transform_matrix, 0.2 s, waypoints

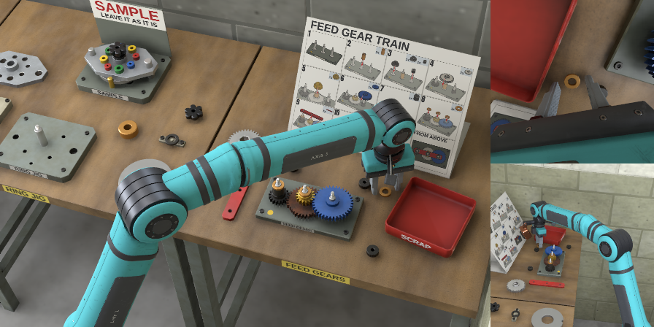R 661 -575 22, 0 0 -100, -51 86 0, 44. Camera -524 -809 1565, 57 29 -77, 36 -93 -8
matrix: -0.861 -0.509 0.000 0.661 -0.509 0.861 0.000 -0.575 0.000 0.000 -1.000 0.022; gripper: 0.044

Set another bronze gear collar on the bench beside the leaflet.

matrix: -0.861 -0.508 0.001 0.649 -0.508 0.861 -0.001 -0.556 0.000 -0.001 -1.000 0.101
